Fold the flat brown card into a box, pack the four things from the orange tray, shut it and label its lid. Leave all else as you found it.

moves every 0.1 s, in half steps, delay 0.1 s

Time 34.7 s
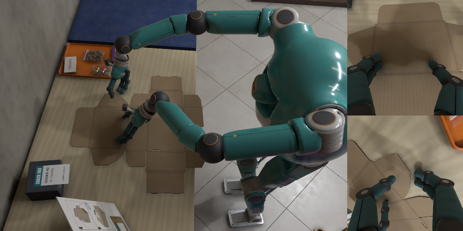C554 R451786485481594472554533577039t500471645i512527646m488527646e532716517 L461788440437577500507507600101t500560645i512442647m488442647e539723380

R489502488i500502501 Lt500503500
R484502481
R483502477m500501501
R488502484
R494504493
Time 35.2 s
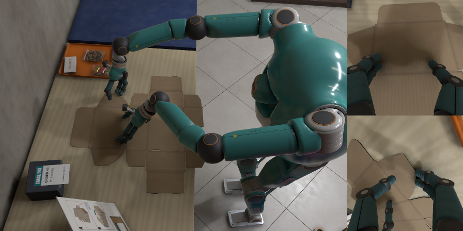C554 R449786482482594472554533577042t500471645i512530647m488530647e531717507 L461788440437577500507506600102t500560645i512442647m488441647e539723380

Rm500498500 Lt500502500
Ri500499500 Lm500495500
R495506495i500498500m500497500
R492504493 Lt500502500
R492504490i500498499m500496499
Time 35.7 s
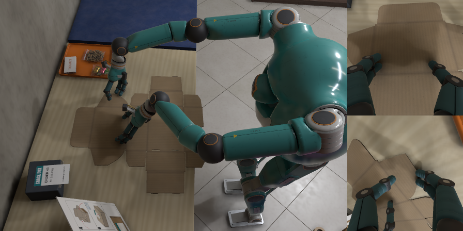C554 R448786482482594473554533577042t500471645i512530647m488531647e531717505 L461788440437577500507506600101t500560646i512442647m488441647e539723380

Ri500497499m500495499 Lt500499500i500501500m500499500
R494506491 Lt500494501i500504501m500504501
Ri500496499m500494499 Lt500490501i500507501m500507501
Ri500495499m500493499 Lt500490501m500508501
Lt500492501i500503500m500507501
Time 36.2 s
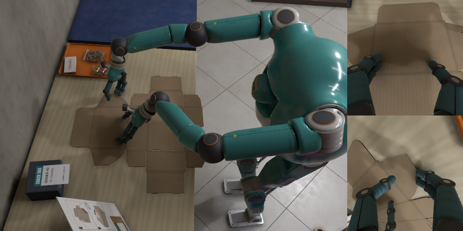C554 R448786481482595473554533578042t500471645i512530647m488531647e531717502 L461788440437577500507506600098t500559646i512447648m488440646e539723380

R494504493495500505500i500495499m500493499 L504530491t500494501i500500499m500507501
R497504495490500508500 L504534491497500497500t500496501i500498500m500506501
R502504498484500512500i500495499m500492499 Lt500497500i500497499m500506501
R502502498479498515500i500495500m500493500 L505536493497500495500t500498500i500496500m500505501
R503502497474498520500m500493500 Lt500499500m500504501
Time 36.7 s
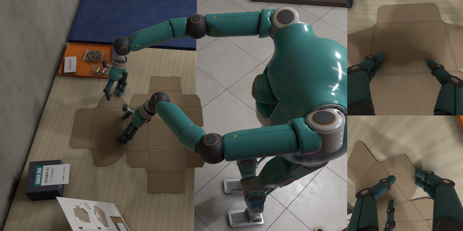C554 R448785482475591466551542575040t500471645i512528646m488529646e533717520 L461788440436577500507506600098t500558645i512446647m488440646e539723380

R505502497472500522500 Li500498500
R505502497472498522500 L505534495t500500501
R505500493474498520500 Lm500504501
R504500491476498520500 Li500499500
R504498491478496519500
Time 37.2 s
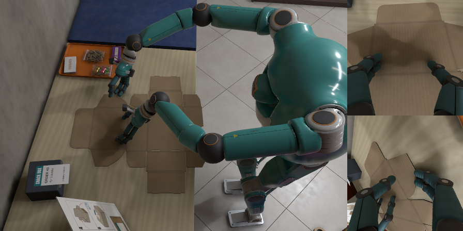C554 R449783484459576449540565564039t500471645i512527647m488527647e541722539 L461788440436577500507506600099t500558645i512444647m488439646e539723380

R502500489485496514500i500497499 Lm500503501
hold
Ri500498499
R497500486496500501500
hold
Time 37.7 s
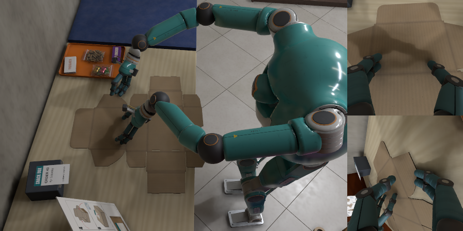C554 R450782484455568443534573560039t500471645i512526646m488528647e544724542 L461788440436577500507506600099t500558646i512443647m488439646e539723380

Ri500501500m500494499
hold
Ri500502501
R496504489
Ri500501500
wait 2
R498502490490498508500m500493499
R502502489479496517500
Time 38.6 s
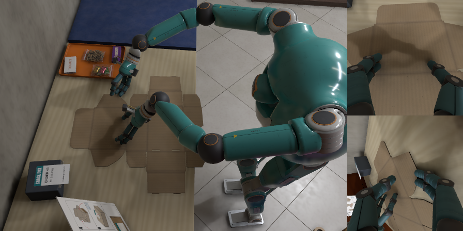C554 R450782484453566441532575558040t500471645i512528646m488529647e544726543 L461788440436577500507506600099t500558646i512443647m488439646e539723380

R504502491474496524500
R506500489475494526500
R505500487477492527500 Lm500504501
R504496483481492527500m500493499
R502490489489492527500m500501500
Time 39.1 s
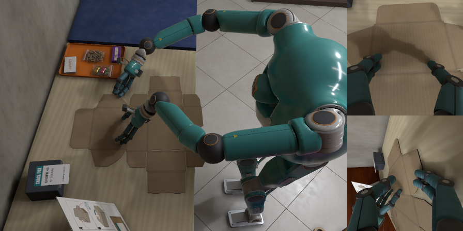C554 R452780483445543429511589545037t500471645i512528646m488523646e553739547 L461788440436577500506506600100t500558646i512443647m488440646e539723380

R503484493496488528500m500505501
R504484491504486526500
R503484487511486522500
R502484481514484519500
R502486479514482517500m500501500
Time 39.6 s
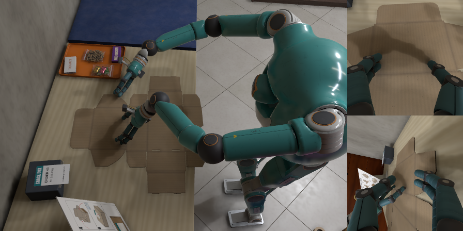C554 R453774480445535424485585550039t500471645i512528646m488527647e555743547 L461788440436577500506506600100t500558646i512443647m488440646e539723380

R499492486509486512500
hold
R497506505501506494500
R497512515499518484500
R494516520502524473500
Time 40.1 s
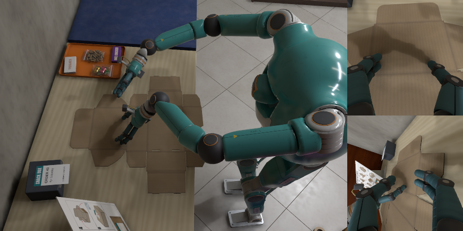C554 R454774480445537425485583553040t500471645i512528646m488528647e554741548 L461788440436577500506506600100t500558646i512443647m488439646e539723380

R492518520511526465500
R490516519522526458500
R490520519530526451500
R486522519528524449500
R481530518512516450500
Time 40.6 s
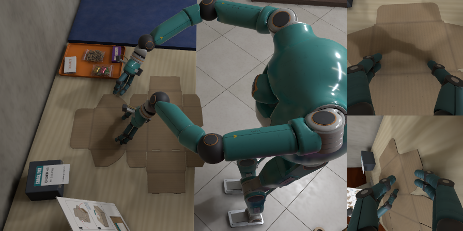C554 R452779484452570447529570565040t500471645i512528646m488528647e544720546 L461788440436577500506506600100t500558646i512443647m488439646e539723380

R488530511497508460500
R495516503495502478500
R496504499
hold
hold
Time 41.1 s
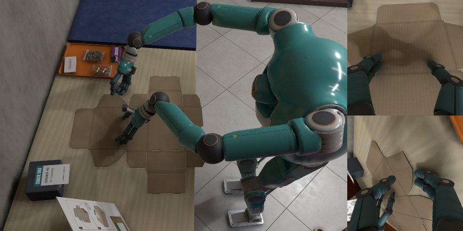C554 R451783485464577447543564563040t500471645i512528646m488528647e540721538 L461788440436577500506506600100t500558646i512443647m488439646e539723380

hold
R489508494519498486500
R481510488536496476500
R483510485527498484500
R490512494511500494500
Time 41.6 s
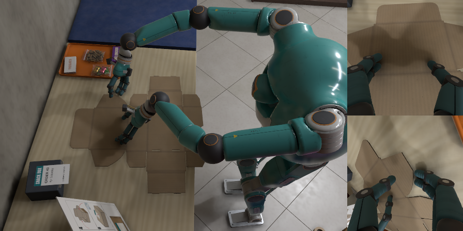C554 R449785483474588460548548573039t500471645i512528646m488527646e535718525 L461788440436577500506506600100t500558646i512443647m488440646e539723380

R491510496
R487508486
R486508483i500502501m500503501
R491508486
R491510488
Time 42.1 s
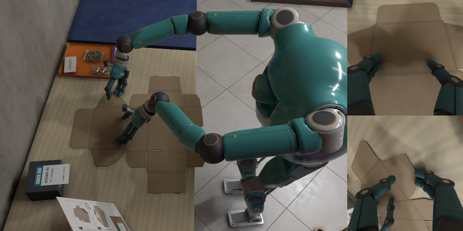C554 R448785482475589461549546574041t500471645i512529646m488529646e533718519 L461788440436577500506506600099t500558646i512443647m488439646e539723380

hold
Rm500499501
hold
R494512491497498503500i500498501m500498501
R493514487491498506500m500497501
R491516486484500510500i500497500
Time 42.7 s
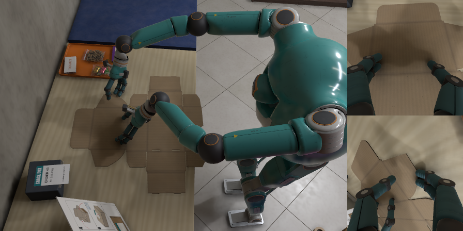C554 R448785482475589461549546574042t500471645i512530647m488531647e533718519 L461788440436577500506506600099t500558646i512443647m488439646e539723380

R493518485478500513500i500496500m500496500
R495520485477498515500
R497520486477498515500m500496501
R499520486476498513500i500497501 Lt500499500i500501499m500505501
R499520486478498511500i500498501m500497502 Lm500506501
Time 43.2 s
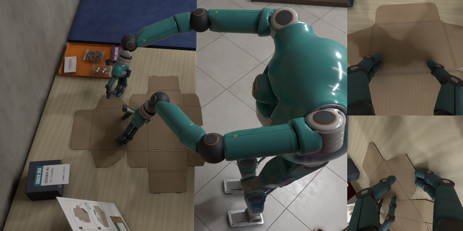C554 R447784483466579449544562566040t500471645i512527646m488528646e537722531 L461788439436577499505505600099t500557646i512443647m488438646e539723380

R499516486480498510500
R499510484486498509500 Lt500501500i500499500m500506501
R499504484489500506500i500501501m500500502
R499498484491500506500i500501501
R501494485491498508500i500501500m500499501
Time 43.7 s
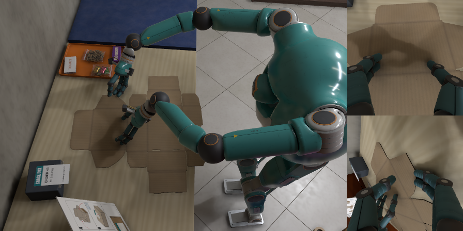C554 R448783484461571442539570559039t500471645i512527647m488528647e540725536 L461788439436577499505505600099t500557645i512443647m488438645e539723380

R503494487490498512500 Lt500501500m500505501
R504492489489498517500
R504490489490498519500i500497499m500495499 Li500499500m500505502
R504490491490498521500i500499499m500493498 Lt500501501
R502494491491498514500m500491498
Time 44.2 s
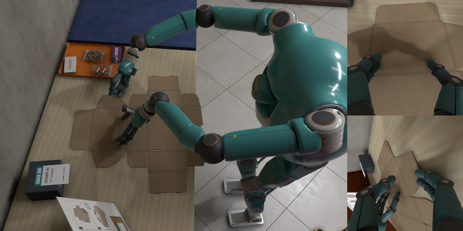C554 R449780483453563438529578556043t500471645i512528647m488534648e545727544 L461788439436577499505505600099t500557645i512443647m488438645e539723380

Rm500489498
Rm500489498
Lm500504501
Rm500488497
hold
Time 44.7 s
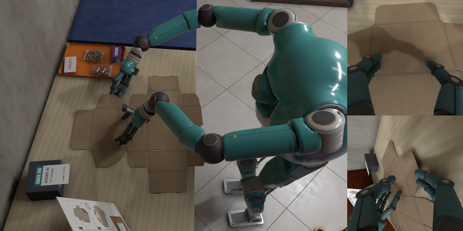C554 R450779483451559436525580555042t500471645i512528646m488531647e546728545 L461788439436577500506505600099t500557646i512443647m488438646e539723380

Rm500488497
Rm500489498
Rm500489498
hold
R498498490494504510500
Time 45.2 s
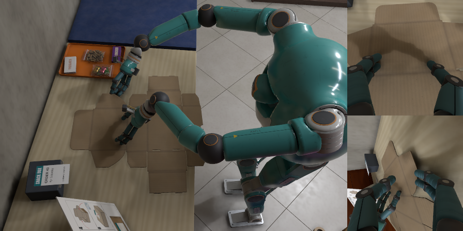C554 R450779483451559436525580555040t500471645i512527646m488529646e546728545 L461788439436577500506505600099t500556646i512443647m488438646e539723380

R502496489490508519500m500489499
R503494487491508524500m500488499
R502490483495506524500e517504521
R502486479497502523500e511502514
R501486477501496524500e510510506
